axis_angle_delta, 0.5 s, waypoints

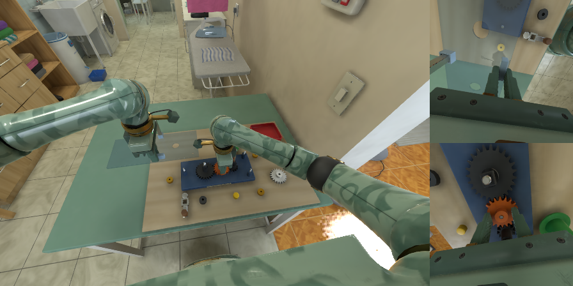R 444 -98 58, 1 0 -100, 100 -3 1, 38. L 439 120 193, -1 0 -100, -100 3 1, 11. Base. Head -10 51. Camera 130 -14 602, 62 -11 -78, -18 -98 0

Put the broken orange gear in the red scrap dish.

right position: 0.0 0.0 0.1; gripper: 0.0
left position: 0.0 0.0 0.1; rotation: 0.03 -1.00 0.05 0.2; gripper: 0.0
base: 0.0 0.0 0.0
head: -0.1 0.0
